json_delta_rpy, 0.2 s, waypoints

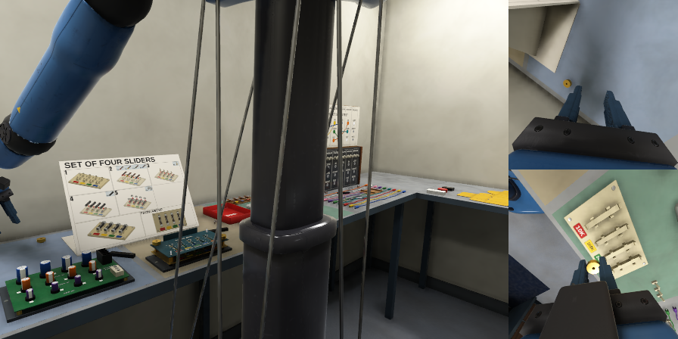R 281 -541 94, 1 0 -100, 94 -35 1, 23. L 642 350 96, 6 -33 -94, -33 89 -33, 42. Base. Camera -479 417 408, 73 -67 -15, -67 -74 2

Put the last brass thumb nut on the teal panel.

{"right": {"position": {"x": -0.1, "y": 0.2, "z": 0.3}, "grip": 0.00}, "left": {"position": {"x": 10.6, "y": -18.0, "z": -0.6}, "rotation": {"roll": -3.7, "pitch": 5.9, "yaw": 22.8}}, "base": {"forward": 0.0, "left": 0.2, "turn_left": 0.0}}
